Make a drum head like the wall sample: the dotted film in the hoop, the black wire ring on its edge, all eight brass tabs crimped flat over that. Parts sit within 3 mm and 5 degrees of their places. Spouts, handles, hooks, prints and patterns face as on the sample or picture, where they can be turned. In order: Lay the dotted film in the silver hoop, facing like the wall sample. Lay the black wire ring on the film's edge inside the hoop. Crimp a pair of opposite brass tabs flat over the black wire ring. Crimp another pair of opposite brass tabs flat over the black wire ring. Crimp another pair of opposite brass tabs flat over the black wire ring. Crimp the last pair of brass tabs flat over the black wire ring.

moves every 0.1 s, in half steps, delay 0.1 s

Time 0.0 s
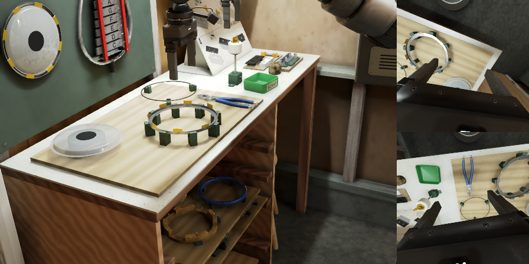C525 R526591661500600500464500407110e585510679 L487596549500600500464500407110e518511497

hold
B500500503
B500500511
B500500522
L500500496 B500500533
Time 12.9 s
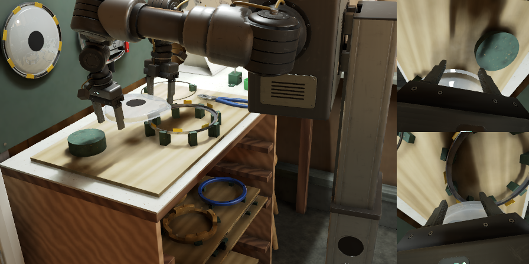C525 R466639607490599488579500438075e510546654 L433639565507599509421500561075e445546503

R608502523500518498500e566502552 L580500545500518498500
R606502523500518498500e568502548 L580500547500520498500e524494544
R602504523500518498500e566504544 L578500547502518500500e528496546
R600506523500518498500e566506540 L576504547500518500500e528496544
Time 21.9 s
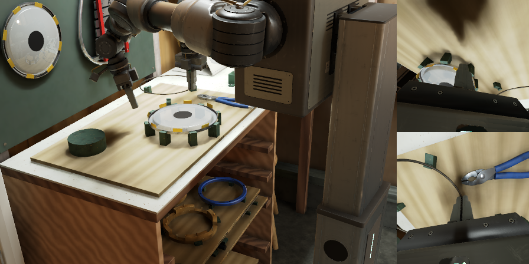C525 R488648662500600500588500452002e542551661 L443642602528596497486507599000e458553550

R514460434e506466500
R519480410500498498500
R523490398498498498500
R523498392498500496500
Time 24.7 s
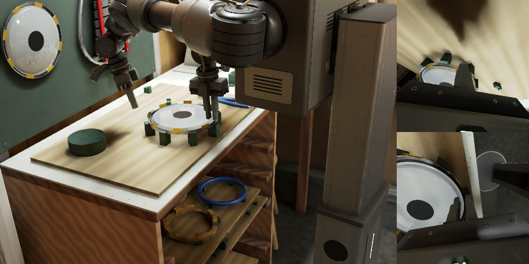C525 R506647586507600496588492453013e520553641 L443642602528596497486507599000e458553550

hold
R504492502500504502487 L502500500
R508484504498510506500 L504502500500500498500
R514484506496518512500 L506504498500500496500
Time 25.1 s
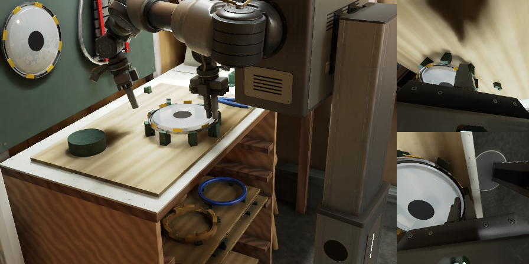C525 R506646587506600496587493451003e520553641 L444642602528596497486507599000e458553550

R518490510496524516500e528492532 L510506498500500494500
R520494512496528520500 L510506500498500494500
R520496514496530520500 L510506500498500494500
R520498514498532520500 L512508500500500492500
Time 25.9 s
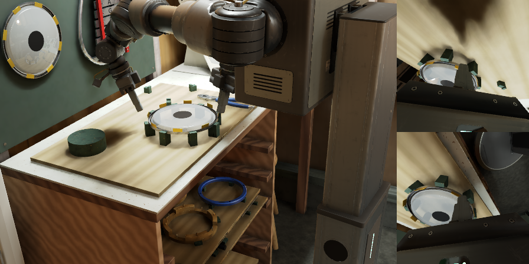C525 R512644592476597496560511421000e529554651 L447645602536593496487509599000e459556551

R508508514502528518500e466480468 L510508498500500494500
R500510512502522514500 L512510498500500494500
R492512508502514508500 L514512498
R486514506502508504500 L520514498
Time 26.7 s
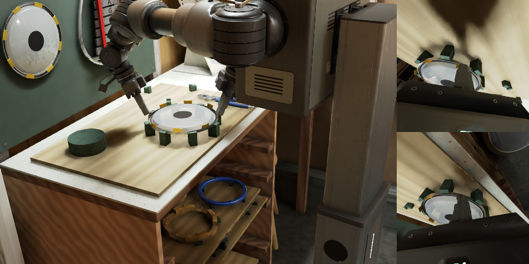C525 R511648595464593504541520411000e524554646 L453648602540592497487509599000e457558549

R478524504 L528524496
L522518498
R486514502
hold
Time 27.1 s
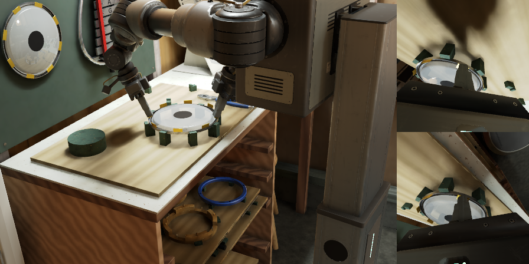C525 R509649595465594504541519411000e525556647 L455649601538592497487509599000e457558549

hold
R502506500498500492500 L504508500500502506500
R514502500496500482500 L488504502500502518500
R514508500496500474500 L486508500502500528500
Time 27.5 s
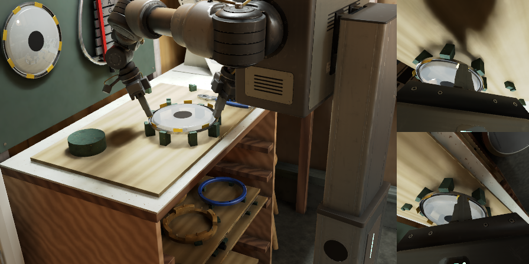C525 R509649595469595504541517411000e525555647 L455649601535594497487508599000e456558549

R504512502496500470500 L494516498504498532500
R498518500496500468500 L500522498504500536500
R498526500496500466500 L500530498504500536500
R498528500496498466500 L500534500502500534500
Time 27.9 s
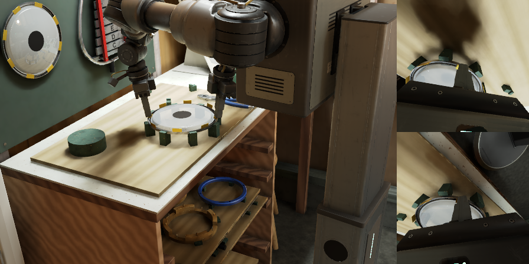C525 R510650595489599502544507410000e526553648 L454650602511599500486502599000e454552547

R500528500494500466500 L498536500502500530500e506518506
R500528500496500478500 L498536500500500518500e502526506
hold
hold
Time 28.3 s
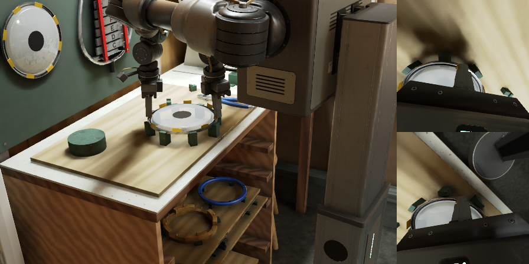C525 R510650595505600500544498410000e524552646 L454650602493600502485497599000e455551547

hold
R500530500 L498538500
R500532500
L498540500
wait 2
R500514500 L498520500
R500496502496498496500 L496502498
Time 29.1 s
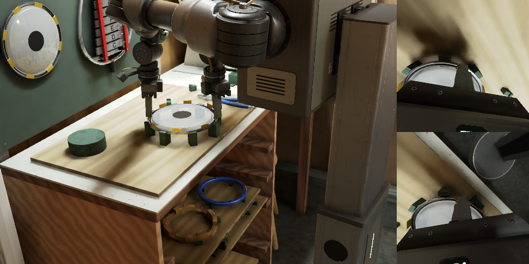C525 R510650595505600501544499410000e524552645 L454650602493600502485497599000e455551547

R502478512496494502500 L496482488498494494500
R504464522496488512500 L496464476500486488500
R506466528496482520500 L498464466504478480500
R506478534494480524500e562484552 L498478460504474476500
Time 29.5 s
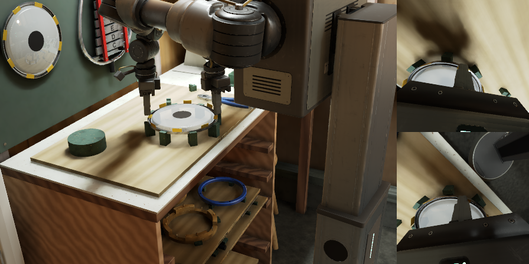C525 R510646598503600498547497412000e527549649 L453646600498600501481499598000e451548544

R502490540494480524500e572498558 L498492458506474474500
R498496542492480524500e582512561 L498498462506474474500
R498502540490478522500 L500502462508474474500
R496504538488480522500 L506504462508474476500
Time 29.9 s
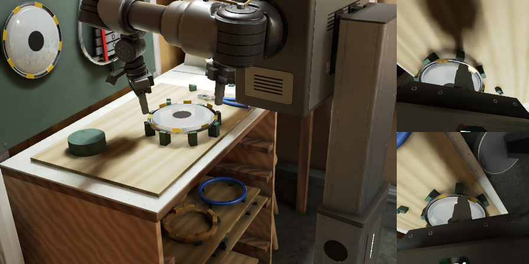C525 R511643605486599493560503420000e542548661 L453643591514599506463499593000e440549531

R494508536488480524500 L510506460510474476500
R492510534488480524500 L512508464512474476500
R490512534488482522500 L512512464512474476500
R486514534488484520500 L512516468512476478500
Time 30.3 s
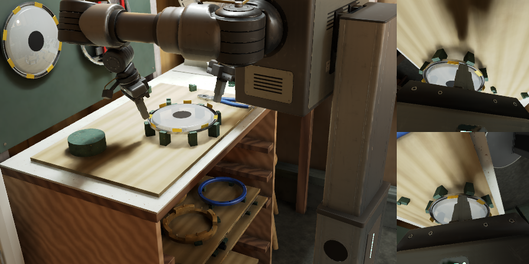C525 R510644613472594482570506429000e562555671 L454644584528594517446501584000e431555514

R486514524490486516500 L514516476510480484500
R488514514492490512500 L516514486508486488500
R486514500 L518514500
R482516490498498502500 L518516510502498498500
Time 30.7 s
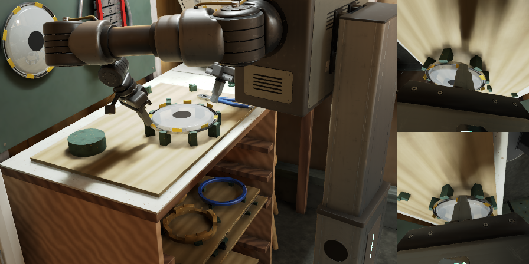C525 R507647618464589472576510435000e575561675 L457647579536589529435502576000e427563501

R480516484 L518516516
R480518484 L520520516
R480522484500500500500 L522526518
R482520486 L520526516
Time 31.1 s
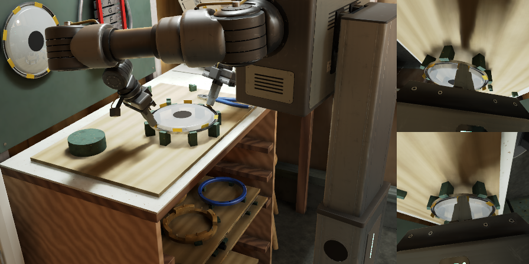C525 R503648616463588471576510436000e572563674 L460648581536588530434501575000e427565503

R484516488 L516520512
R486514490498500498500 L514518512498502500500
R498510498504498490500 L502512502492502506500e506488524
R510504508512498480500 L490506492486502516500
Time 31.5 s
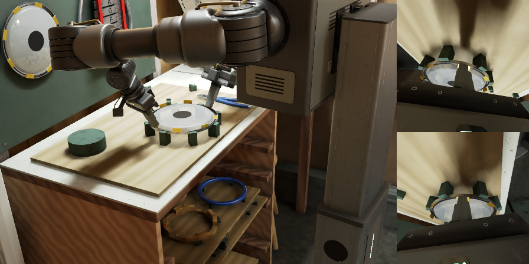C525 R503649615464589473576511436000e569563673 L461649582534589529434501575000e428565505

R510508508520500474500e424462477 L490510492480500526500
R504512504524502470500 L494518494474500532500
R498518498526500468500 L500522500474500532500
R498524498526500466500 L500530500472500532500
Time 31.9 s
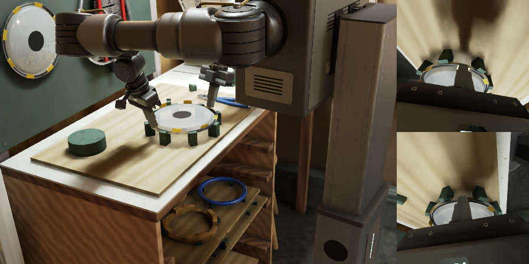C525 R504650616479596484577506437000e556557669 L460649581520596517434501575000e431559514

R498530498526500466500 L498534500472500532500
R500532500524500468500 L498534498474502530500
R500532500514500478500 L496534498484502518500
L496534498492502506500
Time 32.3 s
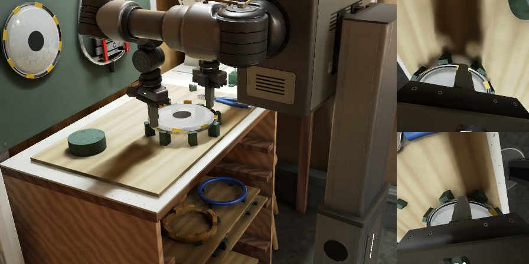C525 R504650616501600503578501437000e535551656 L460650581497600499433499575000e441554532

hold
hold
R500512500 L496514498
R498492502496498498500 L498494496498500498500
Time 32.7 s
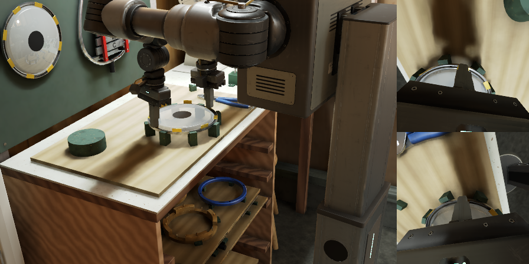C525 R504650616504600505578500437000e533551654 L460650581494600497434498575000e442554534

R490474512492490502500 L506478486504492494500e480476474
R482460522486482510500 L516464474514484490500e462476446
R480466528480476514500 L528466464520478486500
R476480532476474514500 L532480462524476486500
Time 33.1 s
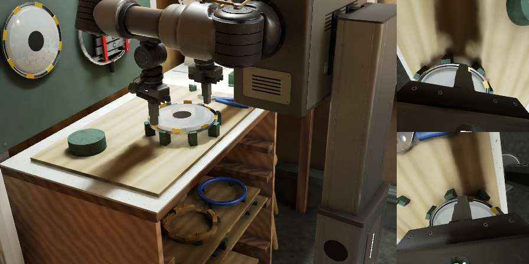C525 R502646619502600500582498442000e537548658 L461646579498600501430498571000e439551529

R470494534474474514500 L530494466524474486500
R466500534474474514500 L528500472526474486500
R464506528474472512500e528514516 L532504474526474486500
R464508522472472510500e510512506 L536506476526472488500
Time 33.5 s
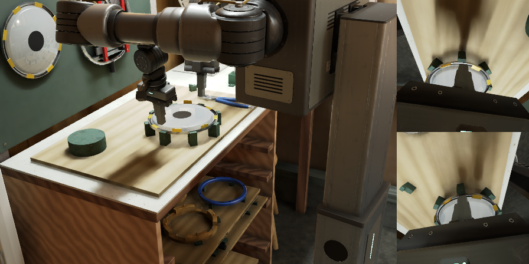C525 R496643625494598481591498459000e549549665 L467643572506598519418494556000e430555512

R464510516472474510500e498518500 L540510478528472490500
R464512516474474508500e484524494 L538514482528474492500
R470516512478478506500 L532518488524478494500
R474518504482484504500 L524516496516484496500
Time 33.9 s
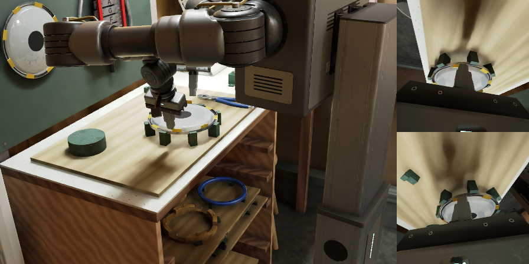C525 R489645629493592461597498477000e549552665 L475645567506592539408491538000e427564501

R484518492490490502500 L514516508510490498500
R494516480 L510516518
R498514474 L506516522
R498516470 L504516524
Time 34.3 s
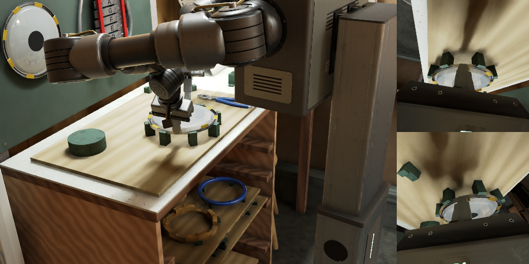C525 R485648629495588454599498486000e545556663 L478648568504588547405489529000e427571499

R498522466 L504522528
R498524470 L504524526
R500516476 L502516518
R500514478498498500500 L502514516498500498500
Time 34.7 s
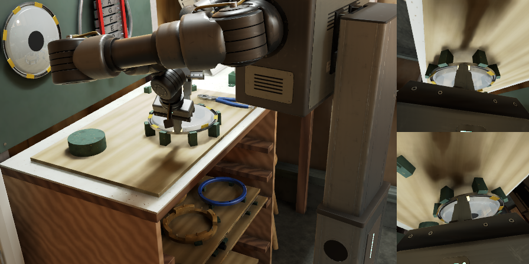C525 R484649625495589455599498485000e544557662 L479649571504588547405489529000e428572502

R502508494508498498500 L502510502488502498500
R502502510520498496500 L500506488476502502500e512460554
R504508512532500494500 L498510488466500504500
R502514506538502494500 L498516494460500506500
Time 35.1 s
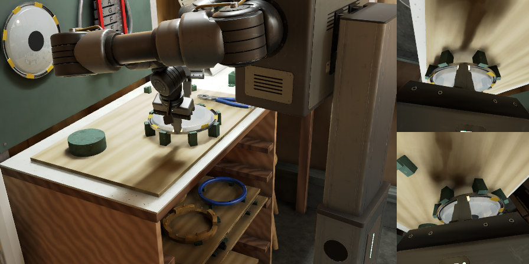C525 R484649626496592462599499486000e543555662 L479649571504592539405491530000e429568507

R500518496540500496500 L498522500458500506500
R500526494540500494500 L498528500456500504500
R500530496540500494500 L498532498456500504500e547488580
R500534498538500492500 L498532498458500504500e553482580
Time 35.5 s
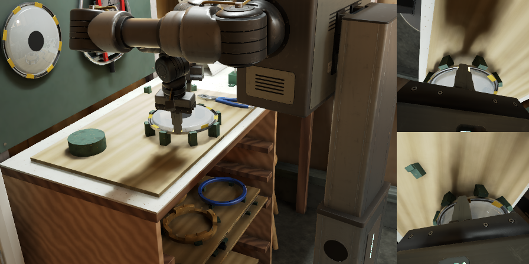C525 R485650627498599489599501485000e535551656 L479650570501599513405496531000e436560524

R500536500522498494500 L498532498472500502500e540490556
hold
hold
hold
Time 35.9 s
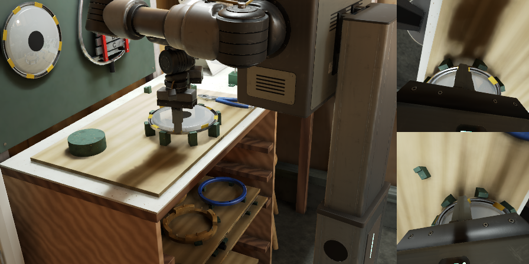C525 R485650627500600508599502485000e528549649 L479650570498600495405500531000e443554535

R502518500e498502498 L498514496
R500498500 L500496496
R488478500494490498500 L510478496502500500500e506470504
R474460502490482498500 L526464494510498504500e510450508
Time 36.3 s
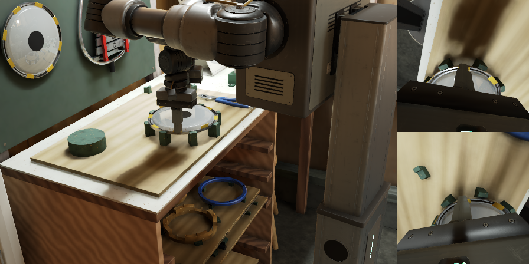C525 R485650627501600507599500485000e528548649 L479649570499600494405501531000e443554535

R464460502484476498500 L542464492516496508500e512454512
R458476502480472496500 L550478492520494510500e518478520
R454494502480468494500 L548492498520492510500
R450502502480468494500 L544500504520492510500
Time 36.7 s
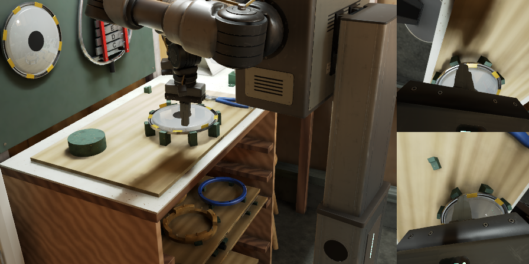C525 R478643627502600497600498501000e527544648 L486643569494600504404493528000e446546537

R452506496480468494500 L540504508520492510500
R456506490480468492500 L542506510520490512500e560494556
R462510484482468490500 L544510512520490512500e572496562
R466512484484472492500 L540512512518492512500
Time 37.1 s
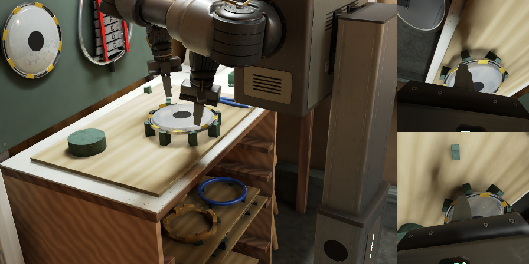C525 R468644627510598483597494525000e518547638 L495644571486597518404482520000e455546547

R472514484488478494500 L528516514516494508500
R482516486492484496500 L514518516512494506500
R496518484496492498500 L500518516
R508520484 L492516516
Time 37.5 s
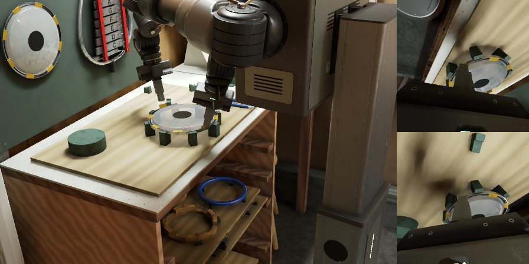C525 R463646623519595477591492541000e509554624 L501646574478594528404474513000e466548556

R514518482500500500500 L488514516
R518522480 L486518518
R518528478 L484524520
R516530482 L486526518
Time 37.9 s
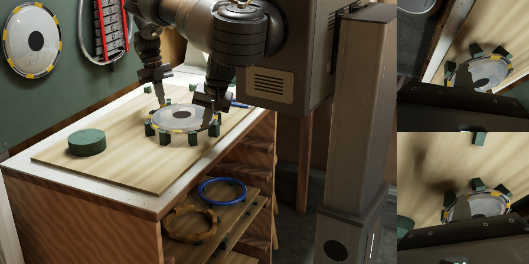C525 R464648620518596477591493542000e510554625 L499648576477593529405473512000e465549555

L490518512
R508518490 L492514508498500500500
R500510502504498502500 L502508498492500494500
R490502514510498508500 L510504488484500488500
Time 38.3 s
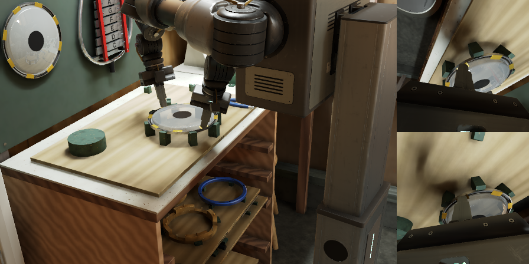C525 R465649619518596478591493542000e510554627 L499649578478593528404473512000e464551554

R490508514518500514500 L510510488478500482500
R496514506520502516500 L502514496476500480500
R502518498522500518500 L498522500474500478500
R502526498522500518500 L498528500474500478500
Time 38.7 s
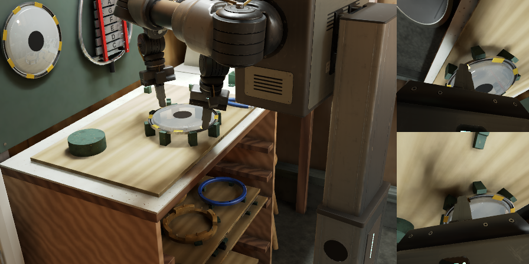C525 R464650621510599488591496542000e513551631 L500650576487598515402485515000e459551551

R500530498522500516500 L500530498474500478500
R500534500518500514500 L500530498474500478500
R498534500510500508500 L500530498482500484500
hold
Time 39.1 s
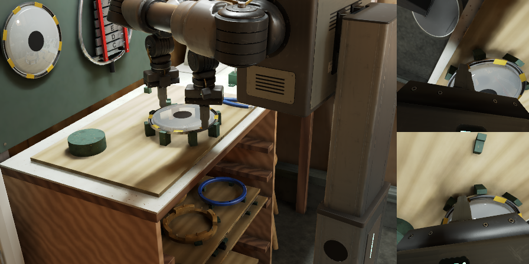C525 R464650621496600504591502541000e515548635 L500650576501600499401501516000e454553547

hold
R500516500 L500512498
R500494500500500498510 L500492496496500498510e502482502
R504458506500500498509 L496458490496500498509
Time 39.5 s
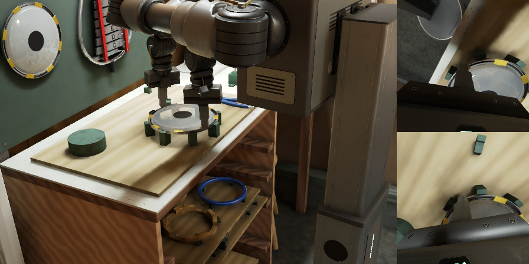C525 R464650621495600506591502541000e516548635 L500650576503600496401504516000e454553547

R510422518498500500537 L490424480500500500537
R524408538496500498500 L482412458502500502500
R536418554496500496540 L472422438504500504540
R540430570496500494540e548446540 L462432430504500504540
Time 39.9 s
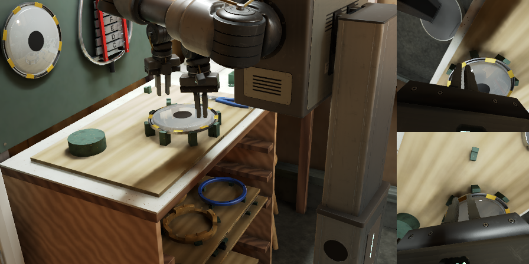C525 R466638625496600504591502541027e520539639 L497638572503600496401504516012e451543543

R536442570494500496539e548450536 L458440434504500504540
R528454558494500496500 L466454446504500504539
R522466538 L478468460
R514482518 L492484478
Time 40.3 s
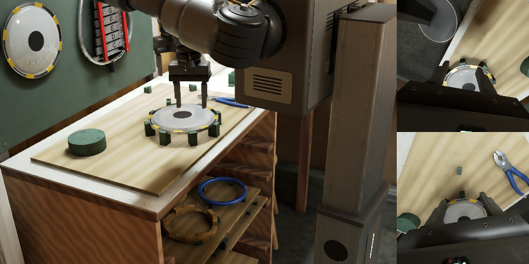C525 R473625638499600500591501541080e530529647 L490625559500600500401500516070e443531530

L498494492
R500502500500500498500
L498502502
hold
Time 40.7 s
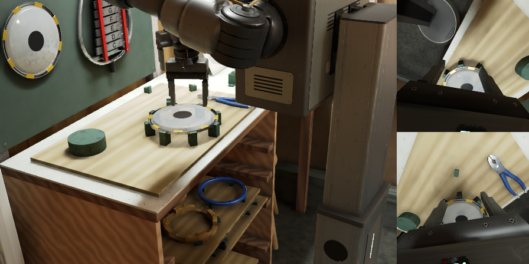C525 R475622640500600500591500541080e531527648 L489622556500600500401500516080e442529527

hold
hold
hold
hold
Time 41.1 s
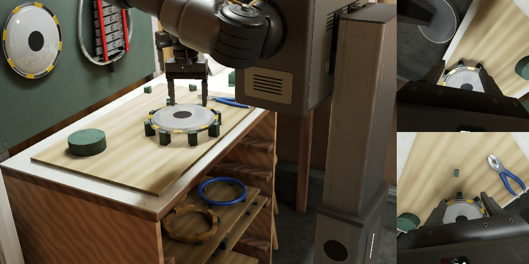C525 R475622640500600500591500541080e531527647 L489623556500600500401500516080e442529527

hold
hold
hold
hold
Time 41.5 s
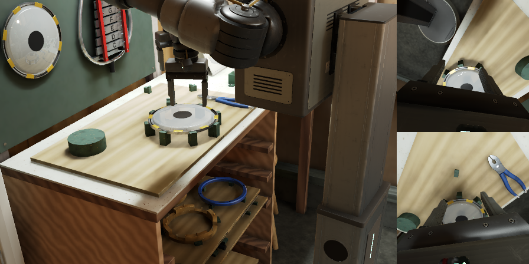C525 R474623640500600500591500541080e531528647 L489623556500600500401500516080e442529527

hold
hold
hold
hold
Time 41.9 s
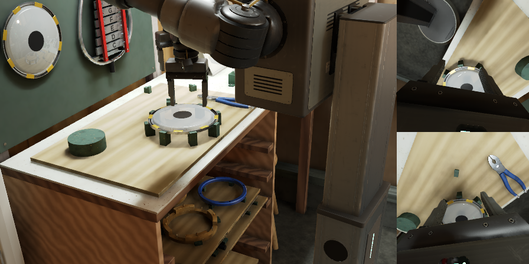C525 R475622640500600500591500541080e531528647 L489623556500600500401500516080e442529527

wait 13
R500500500
done
